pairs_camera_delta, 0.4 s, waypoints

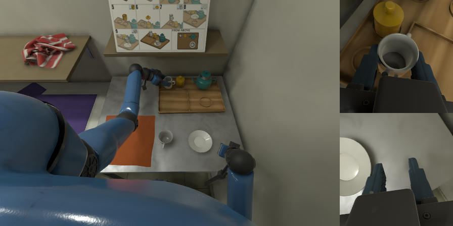R 266 171 655, 20 8 98, 92 34 -22, 36. L -17 -205 904, 75 11 65, 33 79 -52, 49. Base. Head 19 57. Camera 738, 0 -54 -84

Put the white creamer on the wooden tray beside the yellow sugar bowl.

R: position x=+0 y=+0 z=+0 | L: position x=-9 y=-27 z=+47 rotation rx=+0.1 ry=-1.7 rz=-2.6 grip=-11 | base forward=+0 left=+0 turn_left=+0.0 | head pan=-0.1 tilt=+0.0
